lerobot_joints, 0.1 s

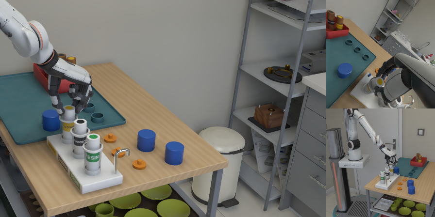R joints 28 0 136 51 17 -74, 508 -160 151, 0 0 -100, 99 -14 0, 29, tips 21 41 176, 33 92 178, 9 92 177, -14 60 80, -31 59 72. Torso joints 556. Base. Camera -385 -1318 915, 67 58 -46, 68 -73 8
{"j1.pos": 27.8, "j2.pos": 0.0, "j3.pos": 136.0, "j4.pos": 50.8, "j5.pos": 17.1, "j6.pos": -74.4, "grip.pos": 21, "thumb_x.pos": 21.1, "thumb_y.pos": 41.1, "thumb_z.pos": 176.0, "index_x.pos": 33.5, "index_y.pos": 91.8, "index_z.pos": 178.1, "middle_x.pos": 9.2, "middle_y.pos": 91.6, "middle_z.pos": 177.2, "ring_x.pos": -14.2, "ring_y.pos": 60.4, "ring_z.pos": 79.6, "little_x.pos": -31.0, "little_y.pos": 59.1, "little_z.pos": 72.4, "t1.pos": 555.6, "forward.pos": 0.0, "left.pos": 0.0, "turn_left.pos": 0.0}

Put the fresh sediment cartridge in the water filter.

{"j1.pos": 27.9, "j2.pos": 0.3, "j3.pos": 135.9, "j4.pos": 51.4, "j5.pos": 17.3, "j6.pos": -75.6, "grip.pos": 22, "thumb_x.pos": 21.1, "thumb_y.pos": 40.1, "thumb_z.pos": 176.1, "index_x.pos": 33.6, "index_y.pos": 92.8, "index_z.pos": 178.1, "middle_x.pos": 9.2, "middle_y.pos": 93.0, "middle_z.pos": 177.2, "ring_x.pos": -14.3, "ring_y.pos": 59.4, "ring_z.pos": 79.6, "little_x.pos": -30.4, "little_y.pos": 59.0, "little_z.pos": 72.3, "t1.pos": 555.4, "forward.pos": 0.1, "left.pos": 0.0, "turn_left.pos": 0.0}
